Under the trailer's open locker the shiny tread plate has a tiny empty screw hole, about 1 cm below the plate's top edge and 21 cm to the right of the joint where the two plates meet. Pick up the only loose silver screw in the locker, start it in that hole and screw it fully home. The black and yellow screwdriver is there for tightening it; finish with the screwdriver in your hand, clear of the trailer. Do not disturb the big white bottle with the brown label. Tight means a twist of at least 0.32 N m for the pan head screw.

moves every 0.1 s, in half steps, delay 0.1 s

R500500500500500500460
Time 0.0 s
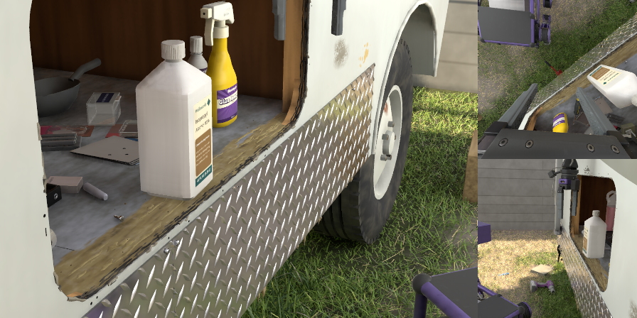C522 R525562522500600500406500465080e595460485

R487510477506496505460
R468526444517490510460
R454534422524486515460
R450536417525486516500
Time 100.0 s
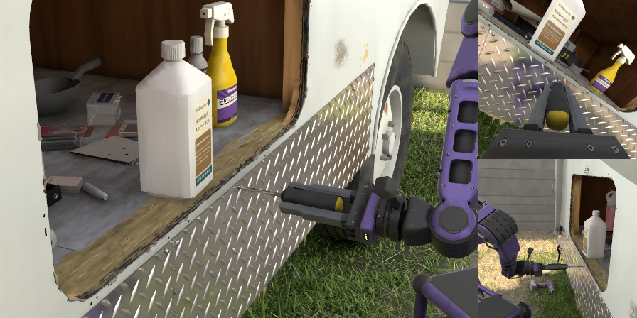C522 R518623513409500541537456582027e603562544

R491498504457500520500e524516502
hold
hold
R491496504
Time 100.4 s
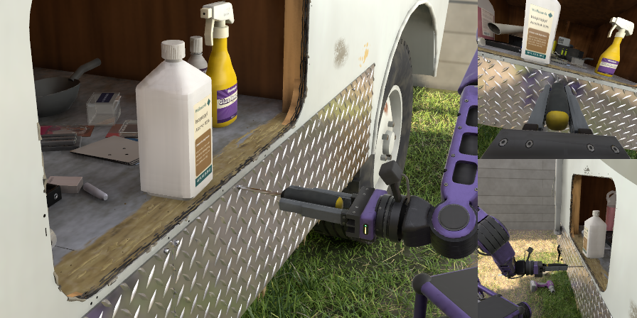C522 R517624513409500541541485590027e608566544

hold
hold
hold
hold
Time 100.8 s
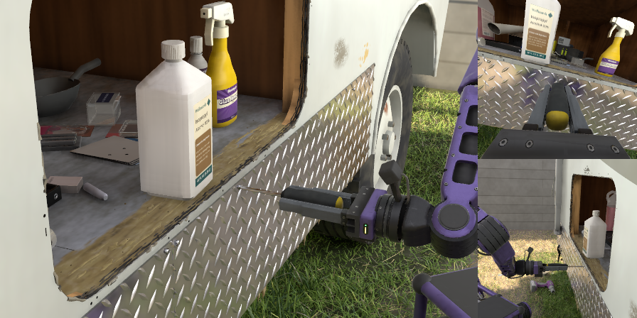C522 R517623513409500541541485590027e608566544

hold
hold
hold
hold
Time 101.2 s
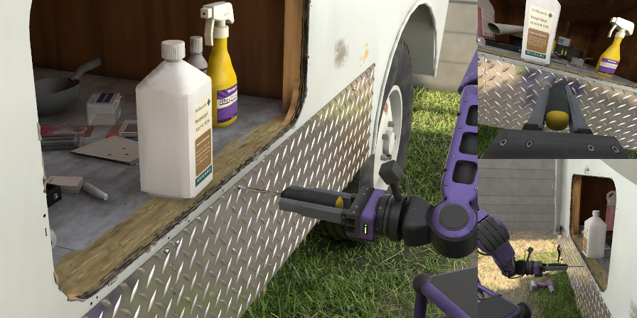C522 R517623513409500541541485590027e608566544

hold
hold
hold
hold
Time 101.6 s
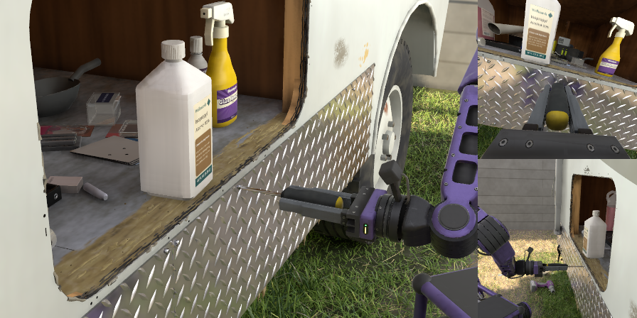C522 R517623513409500541541485590027e608566544

hold
hold
hold
hold
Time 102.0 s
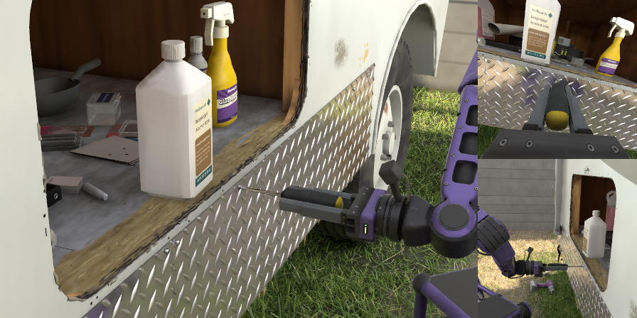C522 R517623513409500541541485590027e608566544

hold
hold
hold
hold
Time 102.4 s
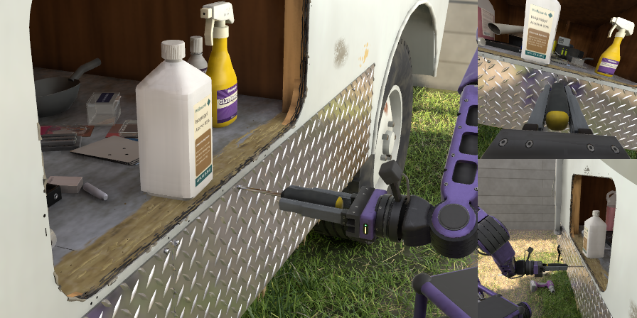C522 R517623513409500541541485590027e608566544

hold
hold
hold
hold
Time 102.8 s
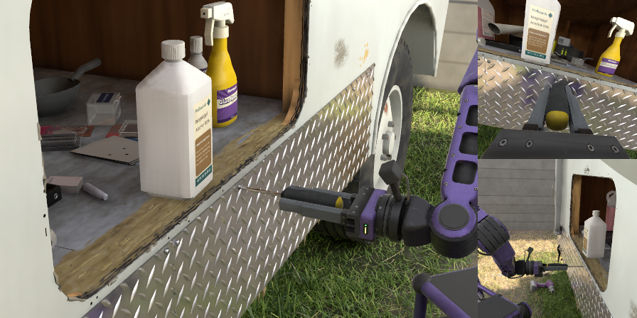C522 R517623513409500541541485590027e608566544

hold
hold
hold
hold
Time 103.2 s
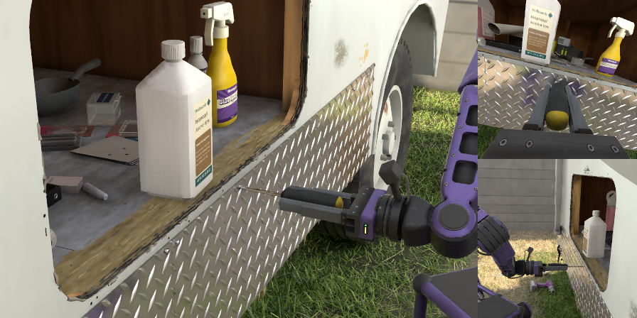C522 R517623513409500541541485590027e608566544

hold
hold
hold
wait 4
R495498504508500497500
